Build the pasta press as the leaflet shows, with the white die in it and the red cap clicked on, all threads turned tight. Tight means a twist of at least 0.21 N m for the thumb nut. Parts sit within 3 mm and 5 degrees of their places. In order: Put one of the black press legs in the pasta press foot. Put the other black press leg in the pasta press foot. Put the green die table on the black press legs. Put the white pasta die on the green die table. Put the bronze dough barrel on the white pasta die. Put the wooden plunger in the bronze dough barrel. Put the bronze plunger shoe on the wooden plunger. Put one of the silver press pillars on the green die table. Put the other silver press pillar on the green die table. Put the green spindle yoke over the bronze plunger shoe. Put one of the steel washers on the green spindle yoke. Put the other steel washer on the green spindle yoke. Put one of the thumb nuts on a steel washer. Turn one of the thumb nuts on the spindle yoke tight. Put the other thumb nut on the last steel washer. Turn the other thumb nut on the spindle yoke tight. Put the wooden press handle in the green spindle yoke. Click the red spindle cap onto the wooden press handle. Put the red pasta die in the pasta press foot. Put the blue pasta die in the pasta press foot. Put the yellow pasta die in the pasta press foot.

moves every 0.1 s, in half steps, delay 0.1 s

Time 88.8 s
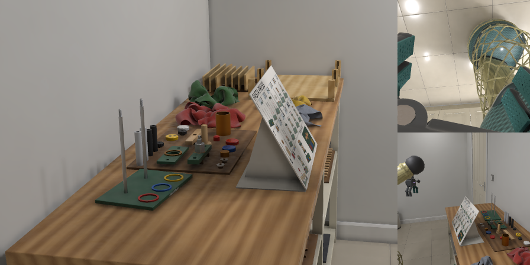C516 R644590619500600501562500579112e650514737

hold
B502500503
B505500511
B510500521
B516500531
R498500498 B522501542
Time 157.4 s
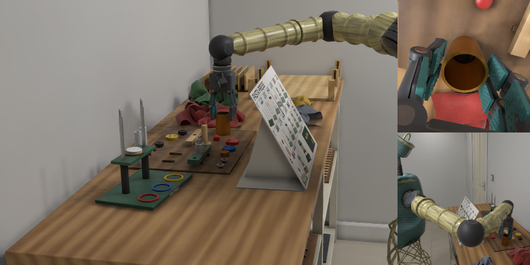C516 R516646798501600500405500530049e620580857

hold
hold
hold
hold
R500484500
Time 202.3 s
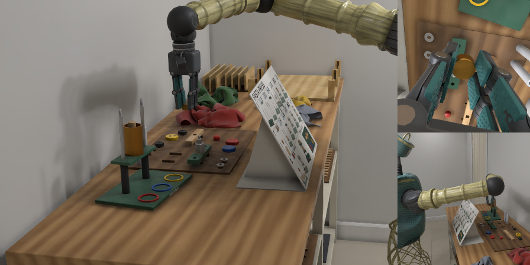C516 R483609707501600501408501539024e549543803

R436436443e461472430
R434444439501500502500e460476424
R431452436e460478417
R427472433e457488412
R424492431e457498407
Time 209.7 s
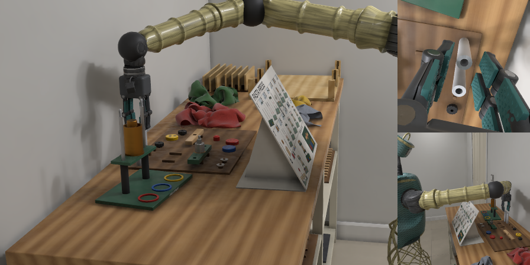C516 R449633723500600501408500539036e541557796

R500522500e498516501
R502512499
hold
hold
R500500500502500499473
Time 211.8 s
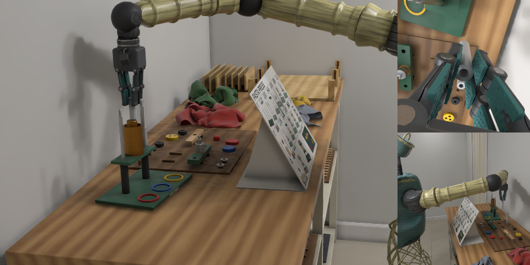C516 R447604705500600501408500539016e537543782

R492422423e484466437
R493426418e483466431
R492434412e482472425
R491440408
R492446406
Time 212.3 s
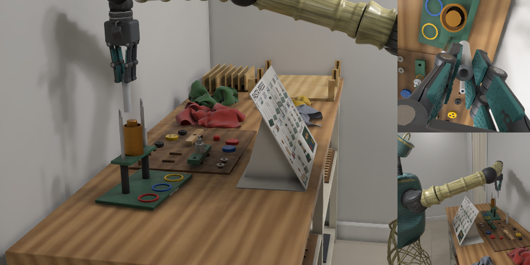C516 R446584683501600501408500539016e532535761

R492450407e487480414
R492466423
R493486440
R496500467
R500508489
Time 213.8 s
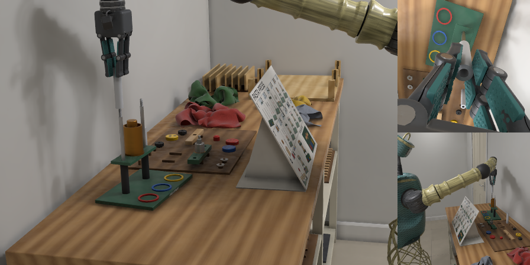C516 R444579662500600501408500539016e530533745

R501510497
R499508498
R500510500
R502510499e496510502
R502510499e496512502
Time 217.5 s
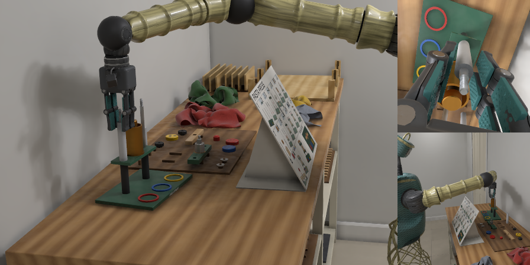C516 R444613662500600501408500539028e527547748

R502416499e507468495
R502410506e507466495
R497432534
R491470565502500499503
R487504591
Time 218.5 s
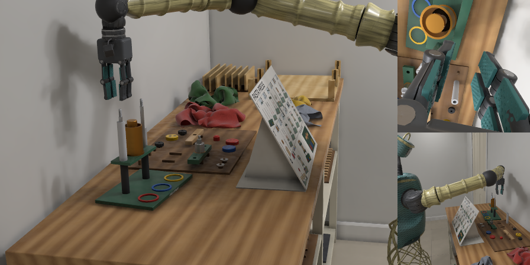C516 R440600693500600501408500539034e533544771

R518546592e526520576
R525548587e531520576
R532550584e534522577
R535550581e537522575
R535552581e537524571
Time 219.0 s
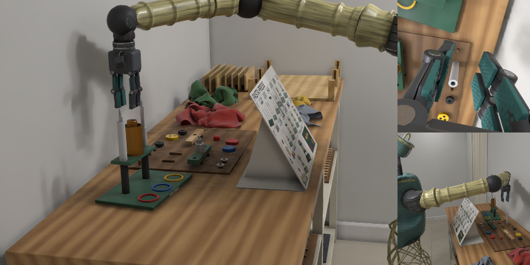C516 R445614717500600501408500539034e541550793

R533552575e537526565
R526550561
R519542540
R510530518
R503514503
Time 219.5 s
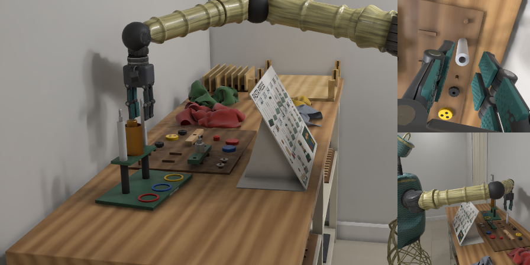C516 R452627734500600501408500539034e547555805

R501504497
R501500497500498500500
hold
hold
R502516499
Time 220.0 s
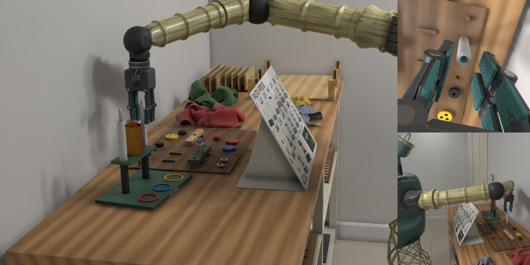C516 R452628734500600501407500538034e547555805

R502534499
R499540498e495520498
R499532498e495520498
R502524499
R502512499500502500500
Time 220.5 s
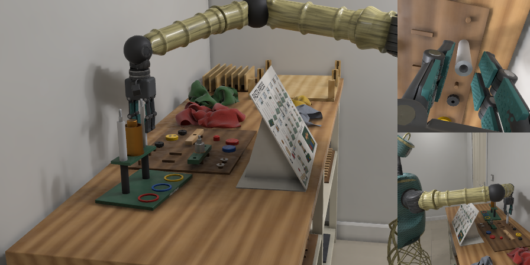C516 R452637734501600501407500538034e547559804

R501504497
R499500498500500500500
hold
hold
R502498499500500500475
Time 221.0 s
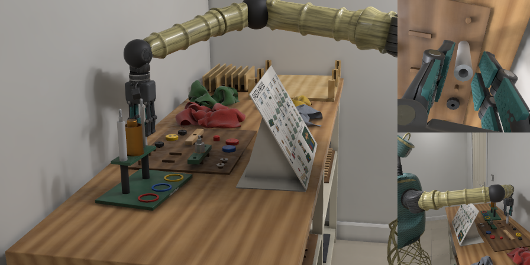C516 R452638734501600501408500538034e546559804

hold
hold
hold
hold
hold
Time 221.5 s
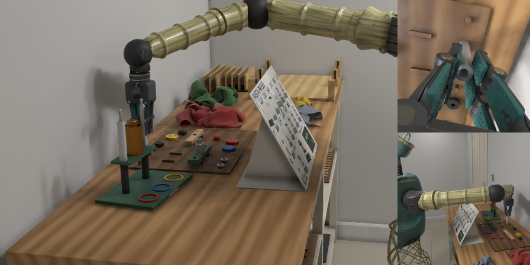C516 R452638734501600501408500538016e546559804

R501482497
R501460497
R502432488e504474498
R503414477e498468490
R503404457e494464481
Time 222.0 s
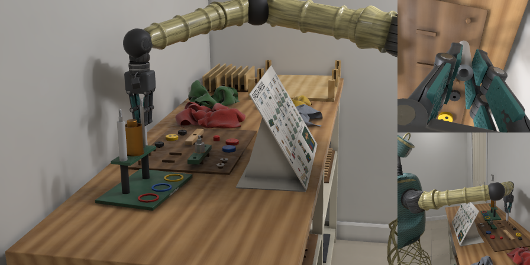C516 R452625732500600500408500538016e547554804

R504406444e491462474
R504408439e485460465
R504408439e486458463
R505408437e484458459
R505408437e486458458
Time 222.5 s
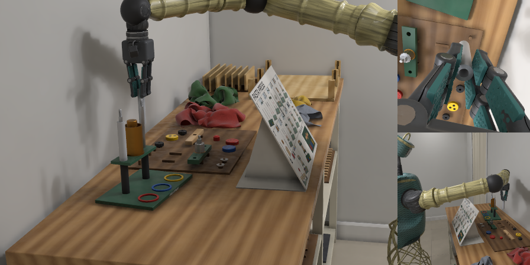C516 R453600716501600501408500538016e544543795

R504410439e488458457
R503408436e488458453
R506416428e482462444
R506428423e484464444
R506458428e484476448
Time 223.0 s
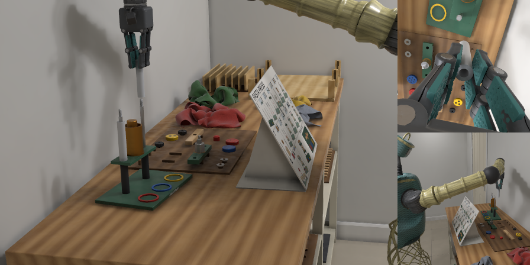C516 R455577698501600501408500538016e540532781

R504486439e487490460
R501504467
R500508489
hold
hold
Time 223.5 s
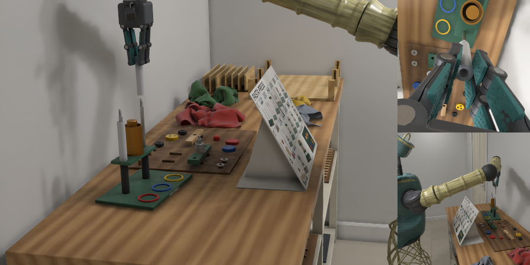C516 R456576689501600501408500539016e538531775

hold
R501500497
hold
hold
R501500502
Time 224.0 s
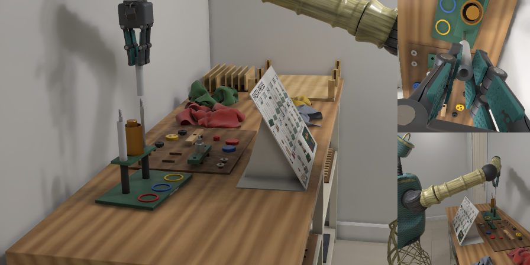C516 R456576689501600501408500538016e538531775

hold
hold
hold
R501502497
R501506497501500502500
R502508499
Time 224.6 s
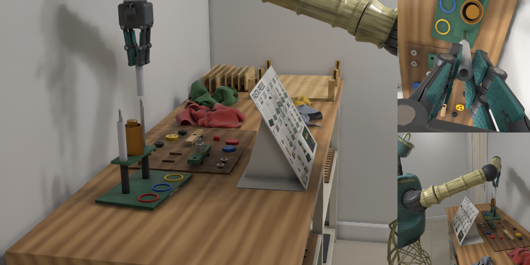C516 R456577689500600501408500539016e538531775

R500508500
R499510498
R501510497
R501510497
R502510499
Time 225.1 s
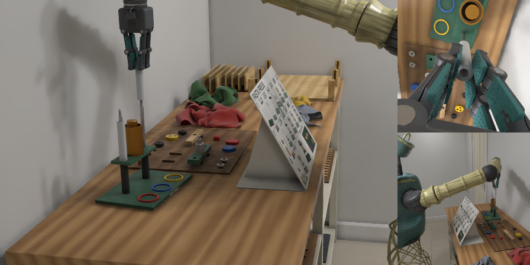C516 R456580689500600501408499539016e538532776

R502510499
R500510500
R500510500
R502510499
R502510499e497510503
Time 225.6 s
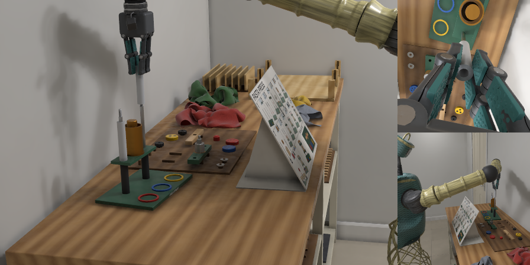C516 R456583690500600501408499538016e538533776

R501510497
R501508497
hold
hold
hold
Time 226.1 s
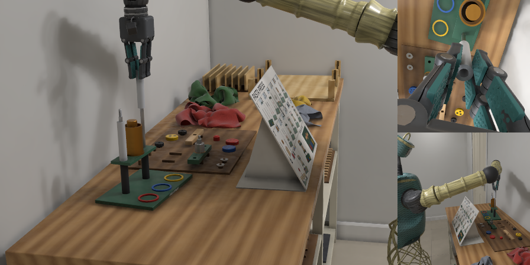C516 R456585689500600501408499539016e538534777

hold
R500520500
R500540500
R500554500e494526507
R500556500e494528507
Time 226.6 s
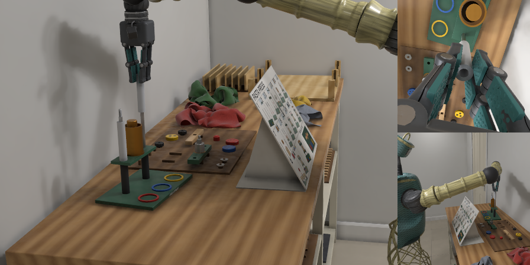C516 R456591689500600501408499538016e537537777

R500558500e493528505
R502554499
R502556499
R502552499
R500542500
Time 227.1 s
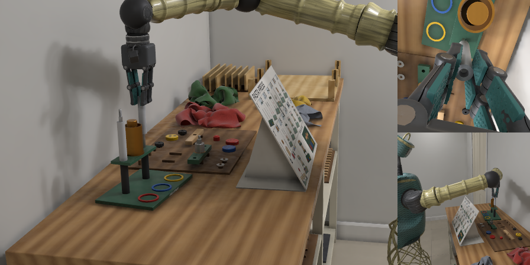C516 R456607690500600501408499538016e536544779

R500530500e496516502
R502520499e496516502
R501512497
R501506497
hold
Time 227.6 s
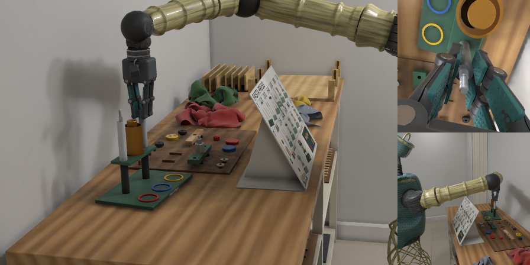C516 R456614690500600501408500538016e535547779

hold
hold
R500498500
hold
hold
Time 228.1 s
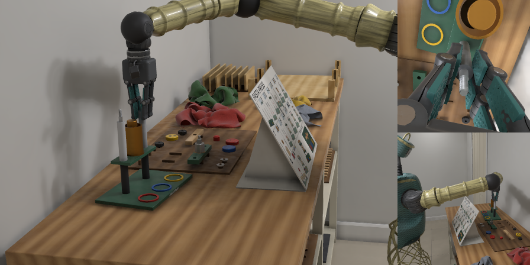C516 R456614690500600501408500538016e535546779

hold
R500498500500500500512
hold
hold
R501498497
hold
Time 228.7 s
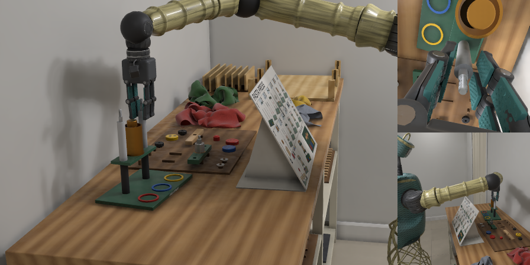C516 R455613690500600501408500538028e535546779

hold
hold
R500470500
R503436501500500500503e506474499
R508408503e510464502
R516406513500500500512e516462513
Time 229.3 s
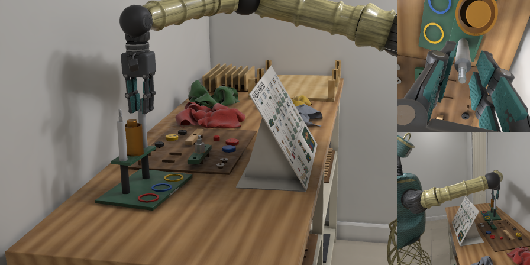C516 R456604690500600501408500538031e536541779

R538448536500496500500e528478544
R563502560500494500505e541502578
R572538571500494500500e546518591
R569556568501494497500e543528584
R566568561501494497500e542534577
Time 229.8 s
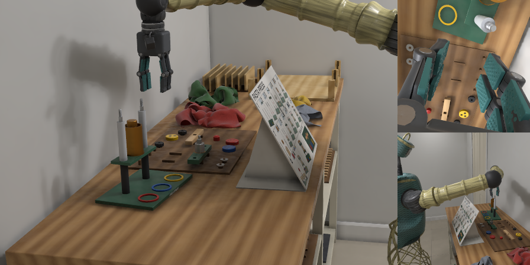C516 R469600703499600501406499535048e546542798

R564574557501494497500e542536571
R562574558499494498500e546536570
R560572559499494498500e546536565
R560574559499494498500e546538561
R559574555499494498500e546538556
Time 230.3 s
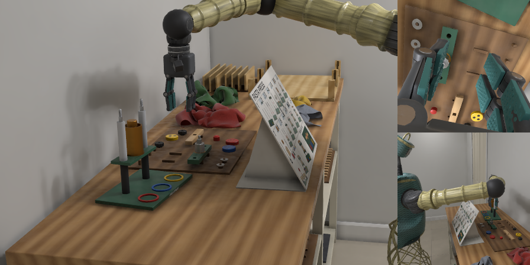C516 R485620720500600501404500529048e558552817

R550566544e540534546
R536556532500498500500e530528533
R520538515502498499500
R506520504
R501506497
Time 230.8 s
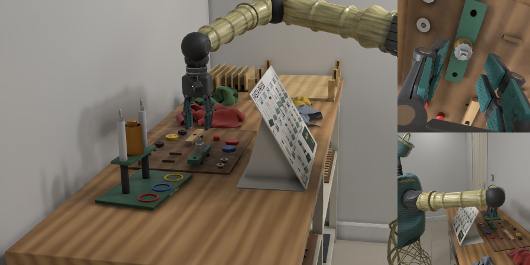C516 R495635729500600501404500526048e564558825

hold
hold
hold
R499516498
R500534500
